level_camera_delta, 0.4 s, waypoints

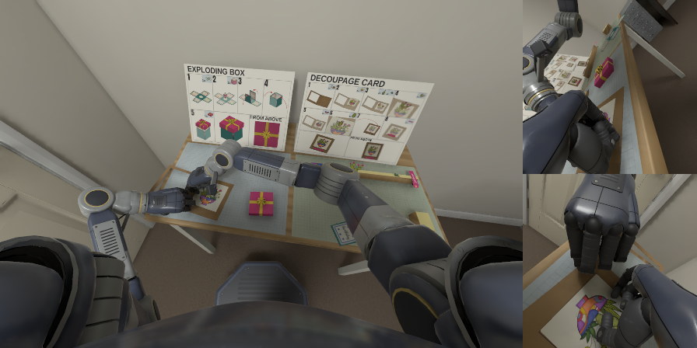R -214 583 302, -2 100 -9, -100 -2 9, 12, tips 17 28 106, 17 67 107, 6 44 67, -10 41 60, -21 40 55. L -247 566 237, 25 92 31, -96 27 -3, 0, tips 21 -44 80, 18 -41 122, 6 -44 74, -10 -40 66, -22 -38 60. Base. Head 0 56. Camera 580, 0 83 56, 100 0 0

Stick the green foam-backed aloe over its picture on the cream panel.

R499497500t500499501i500499500m500500499r500500500l500500499 L500501500499500500500t500500500i501504498m500500500r500501500l500500500 B500500500
